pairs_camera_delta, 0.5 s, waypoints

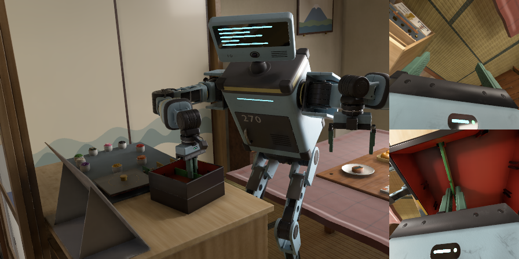R -8 165 1426, 6 96 27, -68 24 -69, 10. L 513 65 1269, 6 96 26, 92 4 -38, 110. Base. Camera 613, -6 -96 -26

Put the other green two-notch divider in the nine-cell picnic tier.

R: position x=-2 y=-21 z=-6 rotation rx=-0.1 ry=+0.0 rz=-0.1 grip=+4 | L: position x=+0 y=+0 z=+0 rotation rx=+0.0 ry=+0.5 rz=+0.4 | base forward=+0 left=+0 turn_left=+0.0
